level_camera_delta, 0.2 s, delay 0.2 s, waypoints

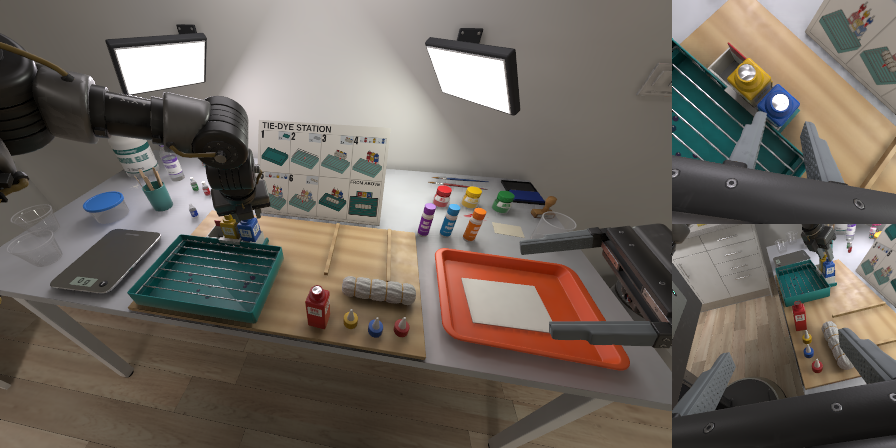R 251 259 194, -88 42 23, 24 -3 97, 110. L -219 408 511, -17 87 46, 94 0 34, 38. Camera 560, 0 65 76, 100 0 0

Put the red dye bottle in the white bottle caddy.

R500500500 L560490430500500500508
